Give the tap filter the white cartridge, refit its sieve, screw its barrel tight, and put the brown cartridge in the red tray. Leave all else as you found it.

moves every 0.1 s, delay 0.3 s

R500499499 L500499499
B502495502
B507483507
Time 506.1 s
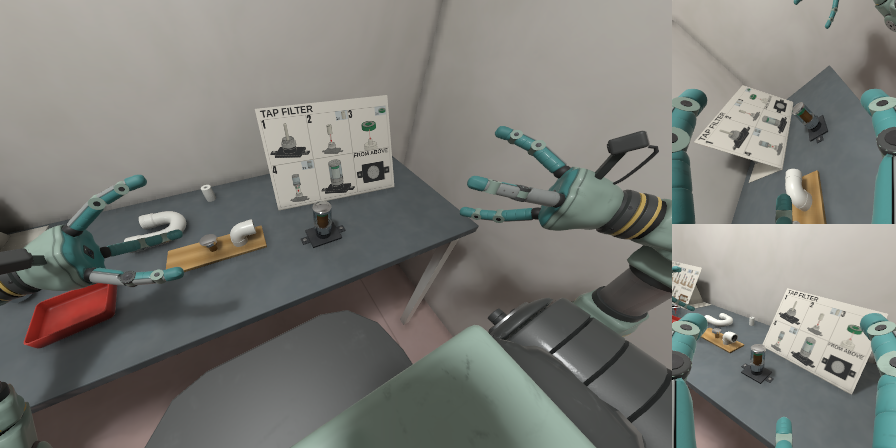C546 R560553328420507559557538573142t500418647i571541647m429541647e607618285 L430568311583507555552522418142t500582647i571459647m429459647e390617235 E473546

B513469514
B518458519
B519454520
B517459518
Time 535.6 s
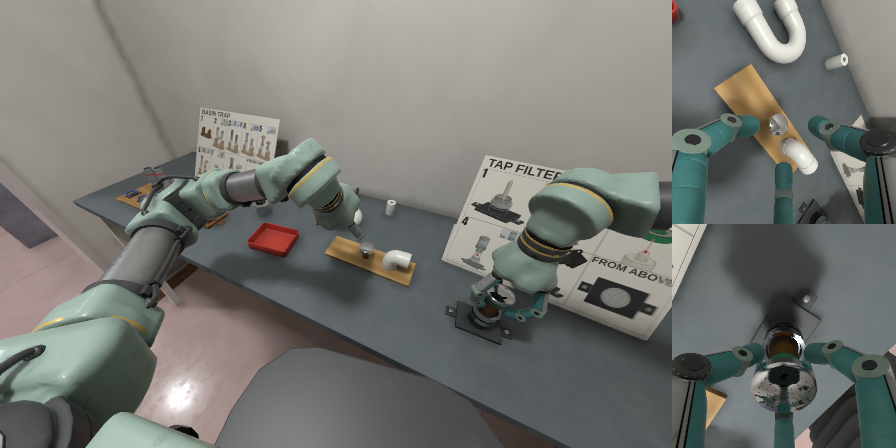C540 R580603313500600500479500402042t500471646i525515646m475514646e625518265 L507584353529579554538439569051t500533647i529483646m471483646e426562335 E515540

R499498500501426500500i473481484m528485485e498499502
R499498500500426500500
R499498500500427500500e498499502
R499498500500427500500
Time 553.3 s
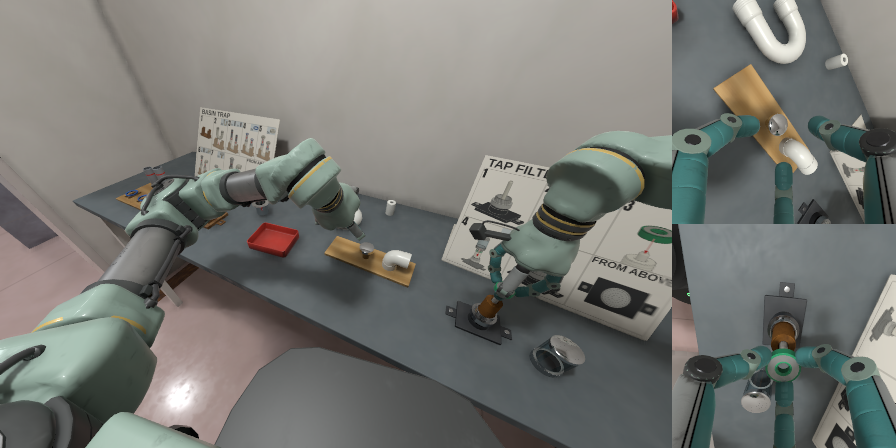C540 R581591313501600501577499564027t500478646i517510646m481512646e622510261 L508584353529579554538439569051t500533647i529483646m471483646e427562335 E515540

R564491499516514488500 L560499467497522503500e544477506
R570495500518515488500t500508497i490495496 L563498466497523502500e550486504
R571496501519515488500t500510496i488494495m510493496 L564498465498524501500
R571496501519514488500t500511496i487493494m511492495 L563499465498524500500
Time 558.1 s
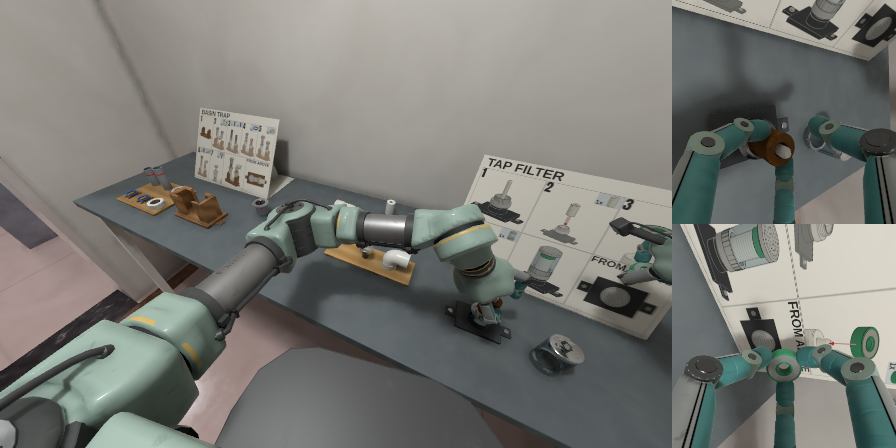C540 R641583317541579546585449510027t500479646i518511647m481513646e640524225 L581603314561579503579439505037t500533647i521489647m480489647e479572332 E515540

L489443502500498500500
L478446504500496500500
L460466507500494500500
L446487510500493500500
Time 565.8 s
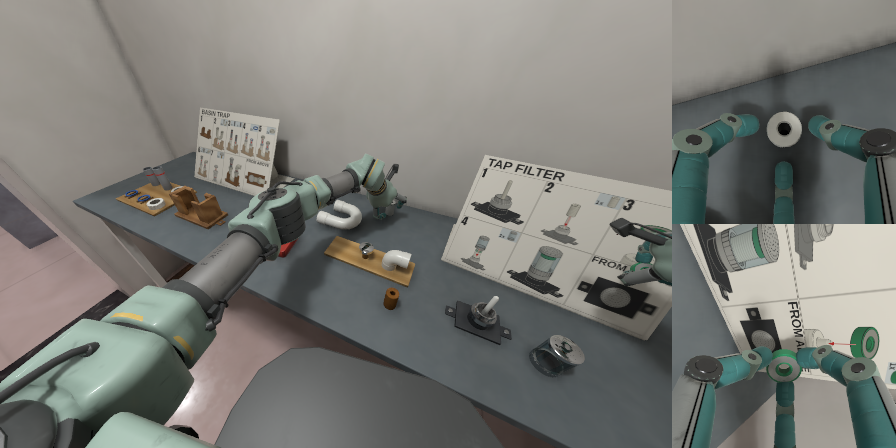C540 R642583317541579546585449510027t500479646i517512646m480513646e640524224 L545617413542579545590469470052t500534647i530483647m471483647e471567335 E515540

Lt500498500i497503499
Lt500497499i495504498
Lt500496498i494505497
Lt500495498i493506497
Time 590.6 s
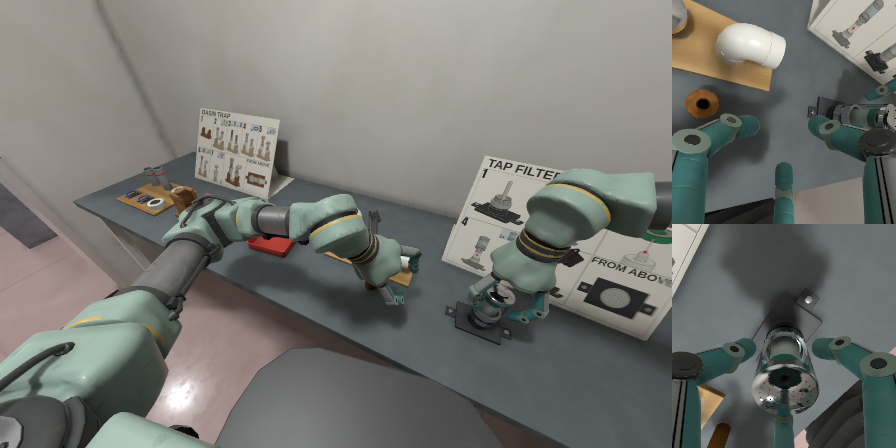C540 R580604314500600500482500402058t500463646i532518647m468519646e624518265 L534599324558579520574439526052t500534647i529483646m470483647e437573335 E515540

R500499499500427500500
R500499499500427500500e499499502
R499498499500428500500
R499498499500428500500
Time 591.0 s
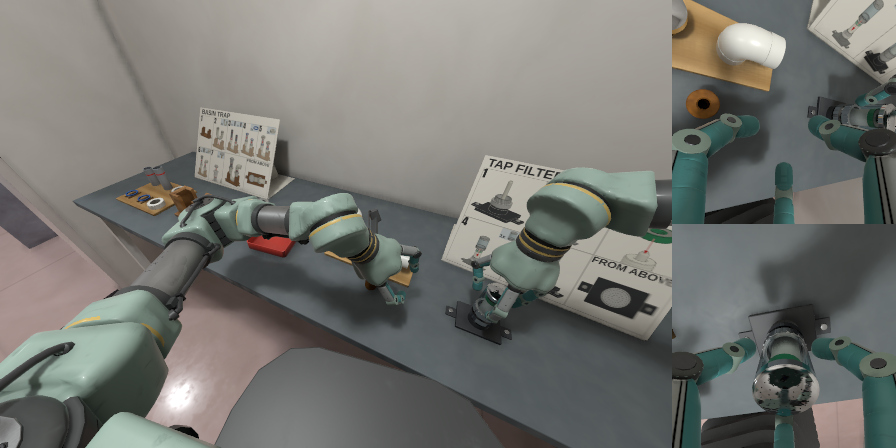C540 R580604314500600500558500419058t500463646i532518647m468519646e624517265 L534599324558579520574439526052t500534647i529483646m470483647e437573335 E515540

R499499499500428500500e498500502
R499499499500427500500
R499499499500427500500
R499498499500427500500e499500502
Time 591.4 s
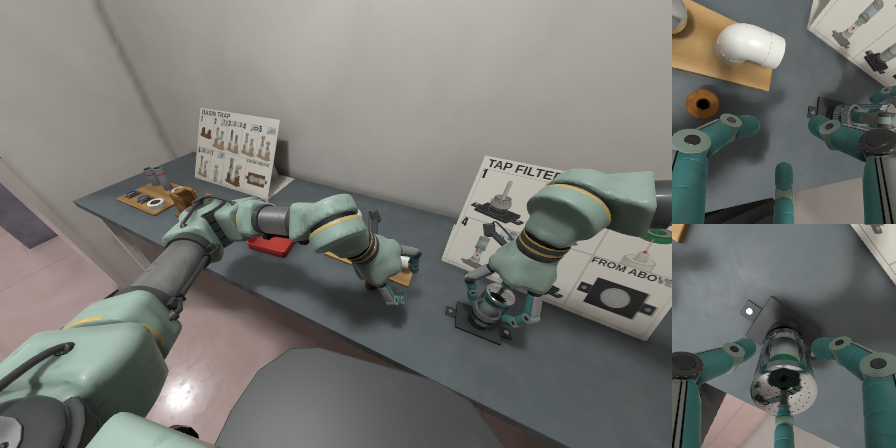C540 R580604314500600500599500485058t500463646i532518647m468519646e623516265 L534599324558579520574439526052t500534647i529483646m470483647e437573335 E515540

R499498499500427500500
R499499499500427500500
R499499499500431500500e498500503
R499499500500450500500
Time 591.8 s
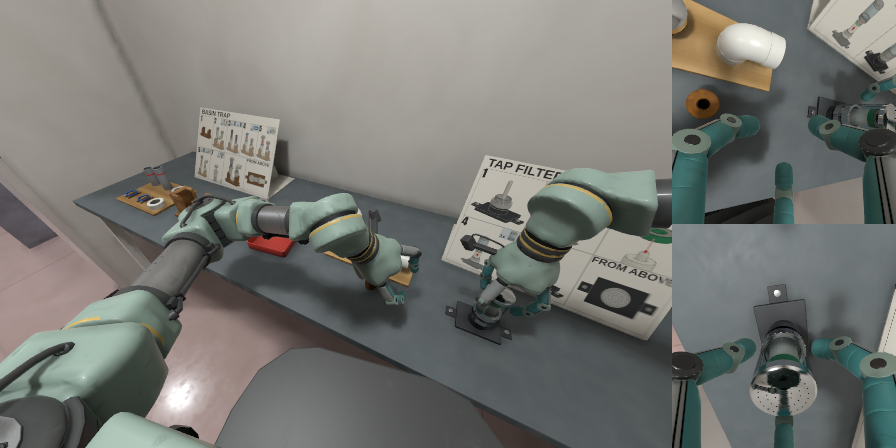C540 R580604314500600500579500562058t500463646i532518647m468519646e623516265 L534599324558579520574438526052t500534647i529483646m470483647e437573335 E515540

R499499500500472500500
hold
hold
hold
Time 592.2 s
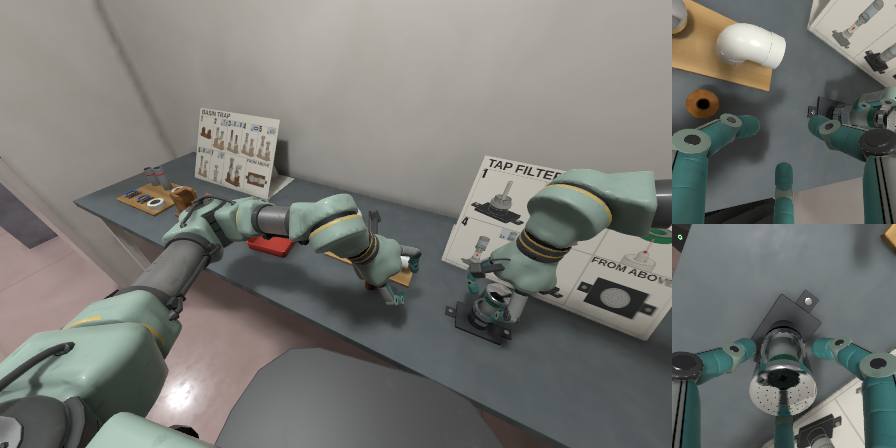C540 R580604314500600500529500596058t500463646i532518647m468519646e623515265 L534599324558579520574439526052t500534647i529483646m470483647e437573335 E515540

hold
Rt500504501i495497500m504498501
hold
Rt500505500i495497500m504497500
Rt500506500i495497500m505497500
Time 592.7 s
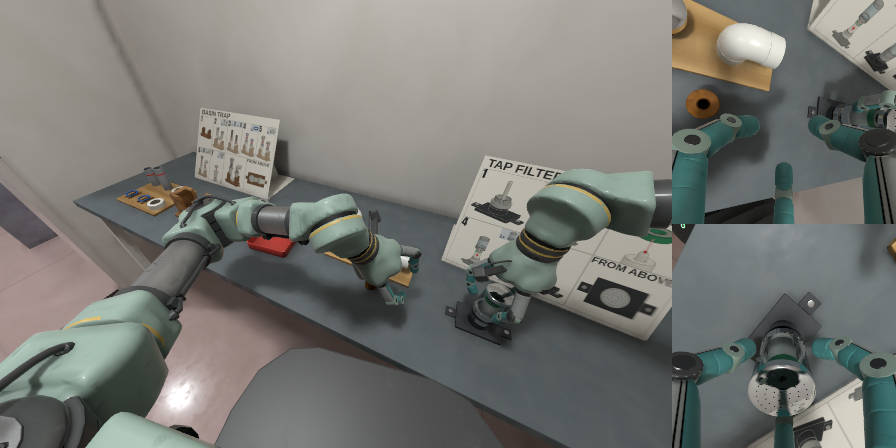C540 R580604314500600500526500597054t500465647i530517647m470518647e623515266 L534599324558579520574439526052t500534647i529483646m470483647e437573335 E515540

Rt500506500i495497500m505497500
Rt500501500i495497500m502499500
Rt500506498i494496498m507496498
Rt500515494i483490492m518489492
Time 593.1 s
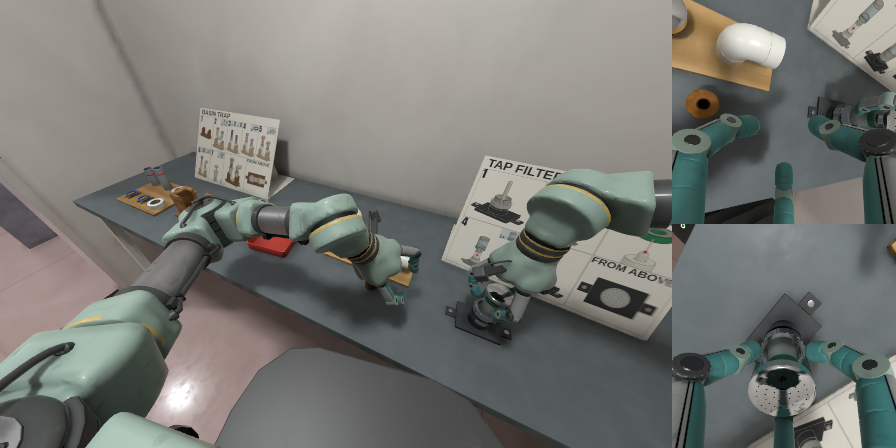C540 R580604314500600500526500597045t500469648i525515647m473516647e623515266 L534599324558579520574439526052t500534647i529483646m470483647e437573336 E515540

Rt500524489i473484484m528483484
Rt500526488i471483482m530482482
R500498499500512499500t500525489i472484483m529483483
R500498498500533499500
R500498498500554499500m528482483e501503501
R500498498501566500500
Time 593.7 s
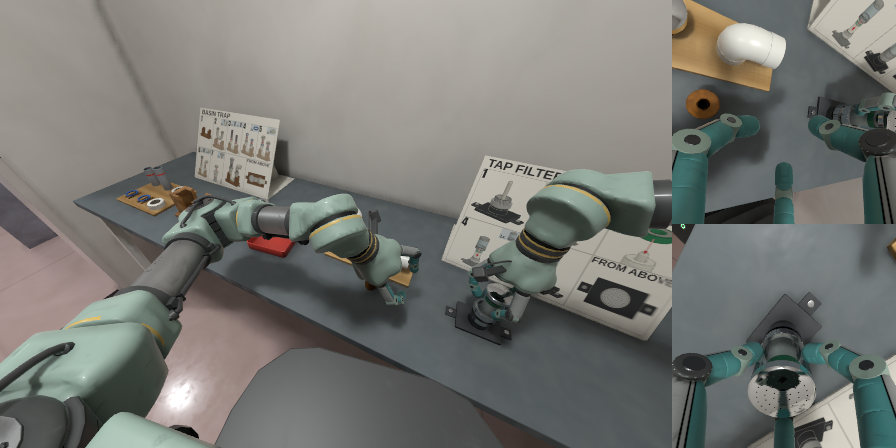C540 R580604314500600500527500596042t500470646i524514646m475515646e623515266 L534599324558579520574439526052t500534647i529483646m470483647e437573335 E515540

R500498498501571500500
R499498498501573500500
R499498498500574500500e501504502
R499498499500574500500
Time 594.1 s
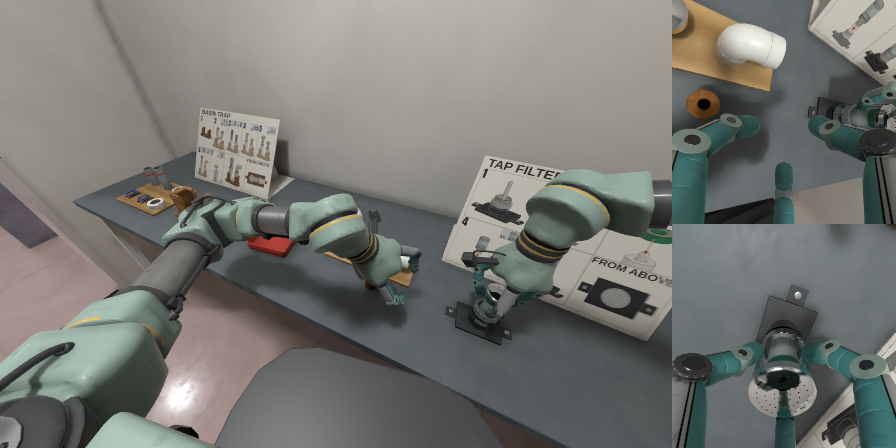C540 R580604313500600500574500568042t500470646i524513646m475516646e623516265 L534599324558579520574439526052t500534647i529483646m470483647e437573335 E515540

R499498499500574500500
R499498499500573500500i471484483m527480483e501504502
R498498499501573500500
R498498499501573500500
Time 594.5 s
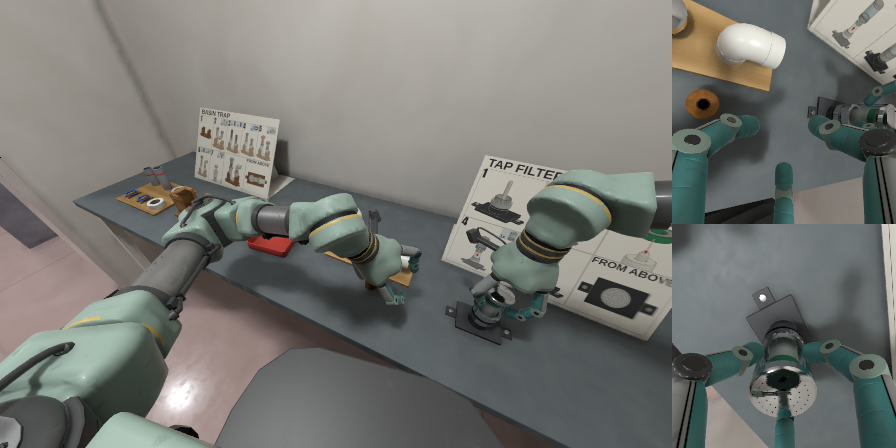C540 R580604313500600500598500483042t500470646i524514646m475516646e623516265 L534599324558579520574439526052t500534647i529483646m470483647e437573335 E515540

R498498499501574500500e501505502
R498498499500574500500
R498498499500574500500
R498498500500573500500e501505503
